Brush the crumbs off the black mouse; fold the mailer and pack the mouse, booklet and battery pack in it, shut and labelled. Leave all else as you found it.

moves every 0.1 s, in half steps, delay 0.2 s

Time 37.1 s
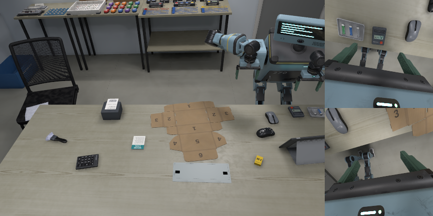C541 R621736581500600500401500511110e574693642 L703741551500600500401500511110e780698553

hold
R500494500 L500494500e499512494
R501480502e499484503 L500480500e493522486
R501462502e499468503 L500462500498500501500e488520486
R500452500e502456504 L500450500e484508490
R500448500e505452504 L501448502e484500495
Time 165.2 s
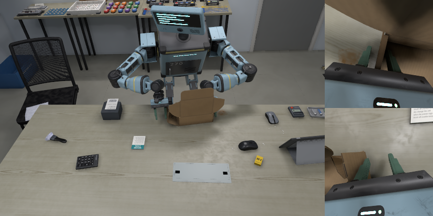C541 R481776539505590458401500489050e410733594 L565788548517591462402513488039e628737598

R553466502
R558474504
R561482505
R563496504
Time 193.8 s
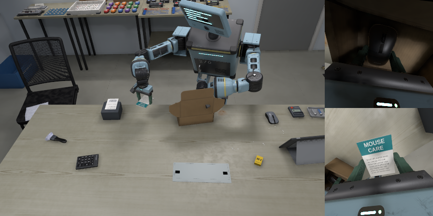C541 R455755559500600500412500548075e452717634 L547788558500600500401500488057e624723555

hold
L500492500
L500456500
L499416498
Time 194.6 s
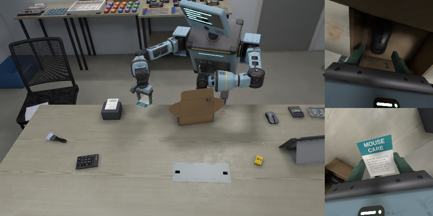C541 R455755559500600500412500548075e452717634 L547771558500600500401500488072e624716554

L524446578e510464502
L525460579e508466503
L516478553
L507492521
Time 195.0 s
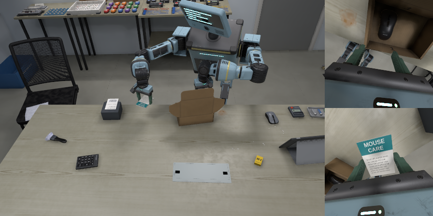C541 R455756559500600500412500548075e452717634 L551757571500600500401500488072e626707554

hold
hold
hold
B501503497
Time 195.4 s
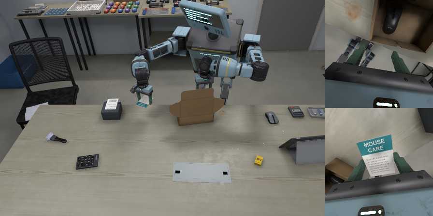C541 R455755559500600500412500548075e452717634 L552755576500600500401500488072e627705555

B503509491
B506516484
B508522479
B510526475
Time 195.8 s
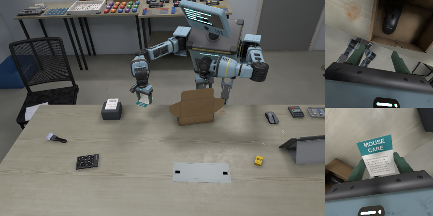C541 R455755560500600500413500550075e453717634 L552755575500600500401500490072e627705553

B512530471
B513533468
B513535466
B513535466
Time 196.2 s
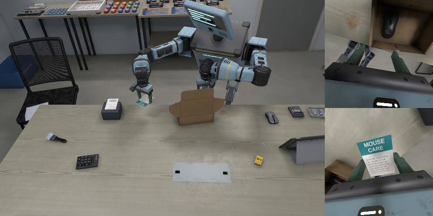C541 R456755562500600500418500557075e458717636 L554755569500600500400500498072e626705543

L500500500 B513533466
B513531468
B511529471
B509525476
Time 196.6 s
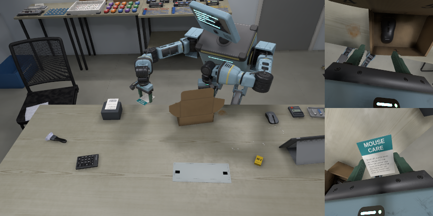C541 R456755565500600500424500565075e467717639 L555755562500600500400500508072e624705529

B507520481
B505513487
B503507493
hold
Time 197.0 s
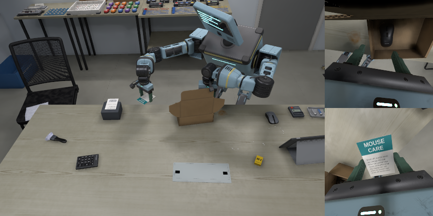C541 R457755567500600500428500570075e473717640 L555755558500600500401500515072e622705518

hold
hold
L529466499500504500493
L557434498500508500500
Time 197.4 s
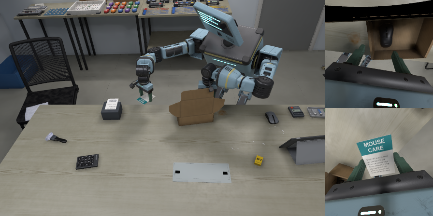C541 R457755567500600500429500570075e474717640 L555755557500600500401500515072e621705517

L572418499500508500500
L572420496500508500500
L574426487500510500500
L577438471499510498500e579474491
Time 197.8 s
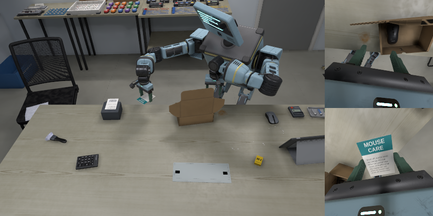C541 R457755567500600500429500570075e474717640 L567742557500600500402500520065e629699515

L578458451501510497500e589490490
L574476435501512497500e597498493
L568498422499512498500e600502498
L562512414499510498500e595514501
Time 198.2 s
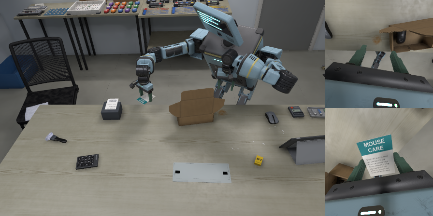C541 R457755567500600500429500570075e474718640 L583730549500600500404500528065e646695512

L556518413499508498500e584528502
L553522412499508498500e574532504
L550528409500510500500
L545534409500510500500
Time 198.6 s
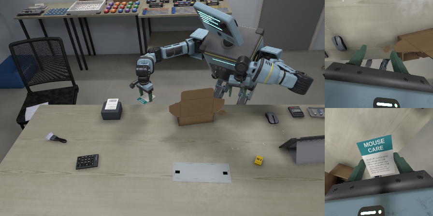C541 R457756567500600500429500570075e474717640 L595732530500600500406500535065e666698512

L539542410499508498500
L533546411
L527550412499504498500
L525554413500506500500
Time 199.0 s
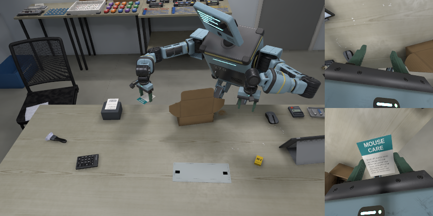C541 R457755567500600500429500570075e474717640 L604740510500600500409500541065e678705513

L520558413498506501500e513518503
L519558414498504501500
L519558414497504499500
L519558414497504499500
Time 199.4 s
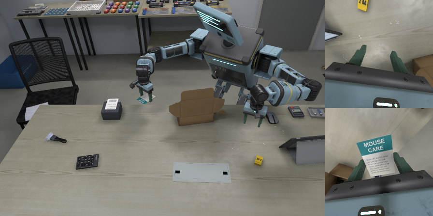C541 R457756567500600500429500570075e474718640 L609752491500600501410500544065e682711514

L519560414500504500500
L519560414500504500500
L519560414498506501500
L515554420498506501500
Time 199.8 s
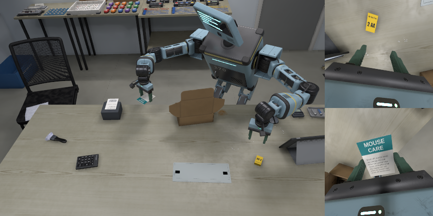C541 R457755567500600500429500570075e474718640 L613765473500600501411500547065e680715513

L508534451
L500512482
hold
hold
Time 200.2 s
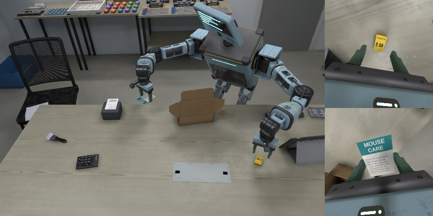C541 R457755567500600500429500570075e474718640 L616774459500600501413500549065e674719511

hold
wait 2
L497498499
hold
hold
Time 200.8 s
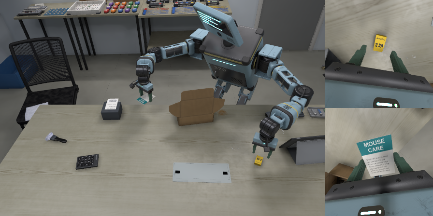C541 R457755567500600500429500570075e474718640 L616774459500600500413500549065e674719511

hold
L498536501
L496570502
L498576501
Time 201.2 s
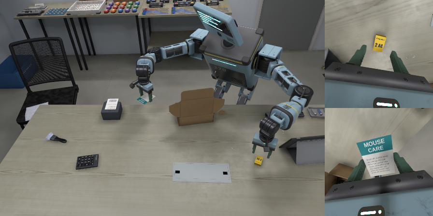C541 R457755567500600500429500570075e474718640 L615774459500600500413500549065e673719511

L500558500
L501532502e495506498
hold
hold
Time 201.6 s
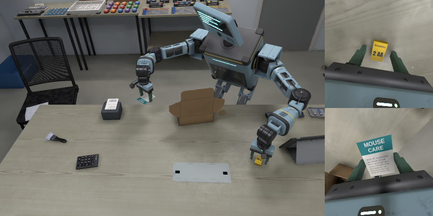C541 R457755567500600500429500570075e474718640 L615789459500600500413500549065e672724511

hold
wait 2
L502500499
hold
L502500499
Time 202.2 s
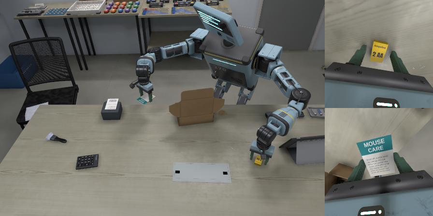C541 R457755567500600500429500570075e474717640 L615789459500600500413500549065e672724511

hold
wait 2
L500500500500500500460
L500500500500500500460
L500500500500500500460
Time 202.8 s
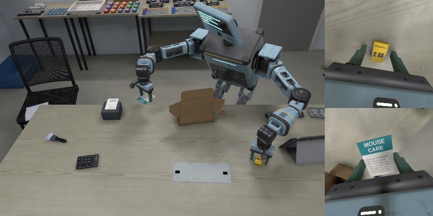C541 R457755567500600500429500570075e474717640 L615789459500600500413500549065e672724511

L500500500500500500460
L500500500500500500466
hold
L500480500
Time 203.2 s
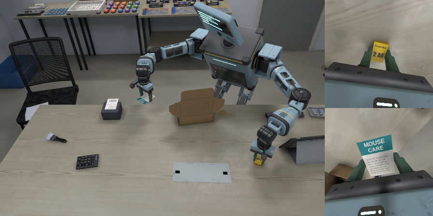C541 R457755567500600500429500570075e474717640 L615789459500600500413500549033e672724511

L500444500
L500416500
L500406500
L500410500
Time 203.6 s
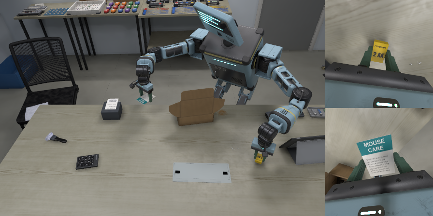C541 R457755567500600500429500570075e474717640 L615781459500600500413500549033e673722511

L499410498
L497410499
L498410501
L500408500
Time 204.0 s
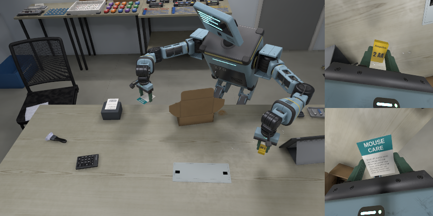C541 R457755567500600500429500570075e474717640 L615761459500600500413500549033e673715511

L502410499
L499430498e486464503
L497468499
L500492500
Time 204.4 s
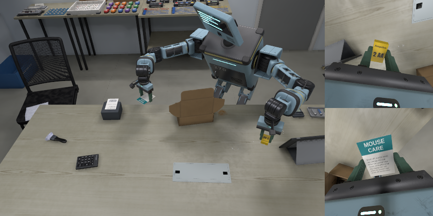C541 R457755567500600500429500570075e474717640 L615742459499600500413499549033e671708511

hold
hold
hold
B500497503
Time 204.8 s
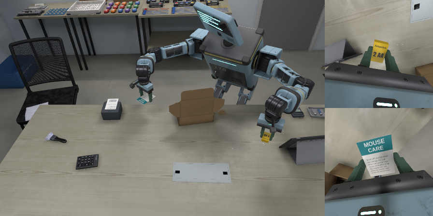C541 R457755567500600500429500570075e474717640 L615740459500600500413500549033e670705511

B499494507
B497490511
B496486514
B496482518
B496480521
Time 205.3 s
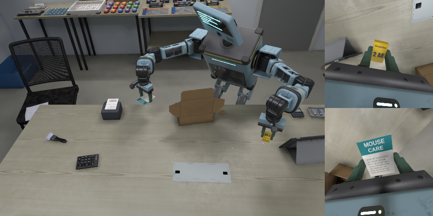C541 R457755566500600500428500569075e472717639 L617740461500600500412500548033e671705514

B495477524
B494474527
B494472530
B494470532
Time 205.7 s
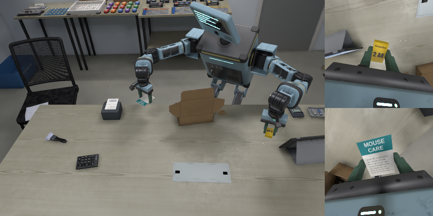C541 R456755563500600500423500564075e467717637 L623740468500600500409500542033e673705524

B493467534
B493464536
B493463538
B492462540
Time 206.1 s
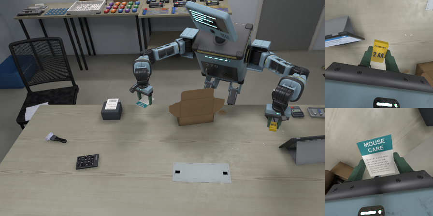C541 R456755558500600500418500557075e460717633 L631740479500600500406500533033e675705540

B492462540
B492461541
B492461541
B492460541
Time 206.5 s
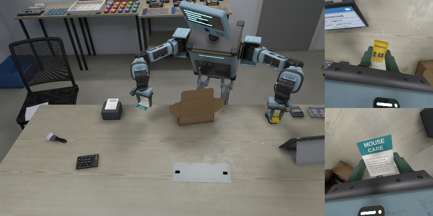C541 R456755552500600500412500547075e451717626 L638740494500600500402500522033e676705559

B492460541
B492461541
B492462540
B493463538
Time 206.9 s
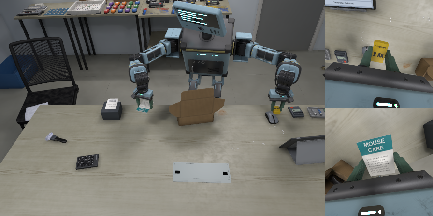C541 R456755546500600500407500535075e442717619 L645740511500600500401500510033e674705580

B493465537
B493467535
B493469533
B494471530
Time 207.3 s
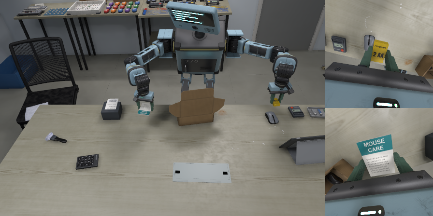C541 R458755540500600500403500524075e435717611 L649740527500600500400500498033e670705599

B495474527
B495476524
L502502499 B495479522
B496483519
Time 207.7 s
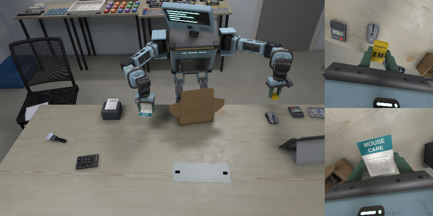C541 R459755535500600500401500515075e430717604 L651740540500600500401500489033e665705614

B497486515
B497489511
B498492508
hold
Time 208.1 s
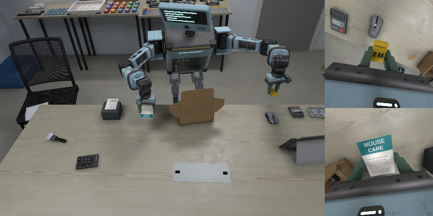C541 R461755532500600500400500510075e428717599 L652740548500600500401500483033e661705623

hold
hold
hold
hold
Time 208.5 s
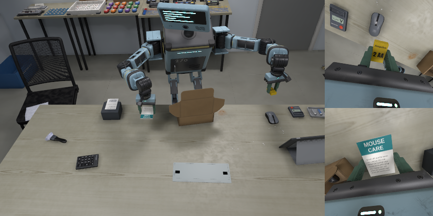C541 R461755532500600500400500508075e427717598 L651740550500600500402500482033e660705625

R527502531500498500500
R556504561500496500500
R568504575500494500500
R567504573500494500500e488502508
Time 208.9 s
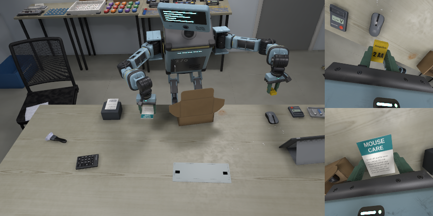C541 R463756534500600500400500508075e426718599 L652740550500600500402500482033e660705625

R570504570502496499500e496488502
R573504568502496499500e508490494
R579506563502494499500
R583506556500492500500
